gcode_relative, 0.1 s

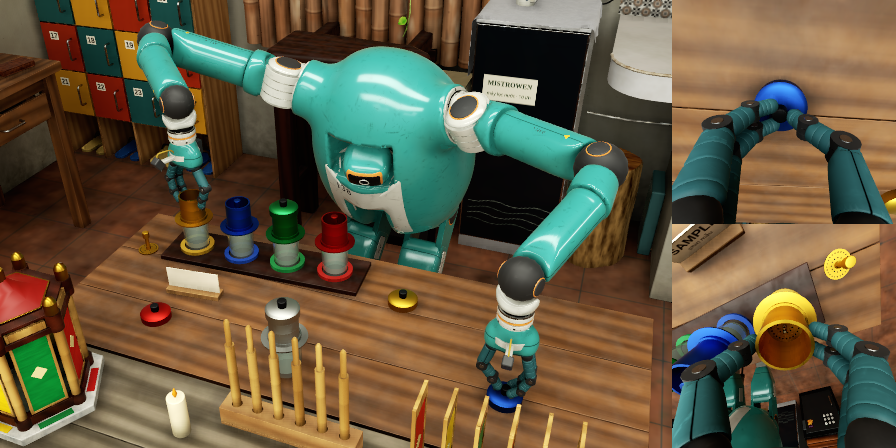R 381 -314 904, 1 0 -100, -20 -98 -1, 49, tips 0 -33 145, 12 33 146, -12 32 146. L 516 469 797, 1 0 -100, 13 -99 1, 7, tips 0 11 145, 12 -14 146, -12 -12 147. Base. Camera 1443 648 1723, -74 -41 -54, -47 88 -2

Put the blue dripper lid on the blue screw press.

T1 G91 G1 X-0.1 Y0.0 Z0.7 A0.0 B0.0 C0.0 S52.0
T1 M100 (thumb) 0.0 -3.9 0.1
T1 M100 (index) 0.0 3.3 0.1
T1 M100 (middle) 0.0 3.3 0.2
T2 G91 G1 X0.0 Y0.0 Z0.0 A0.0 B0.0 C0.0 S0.0
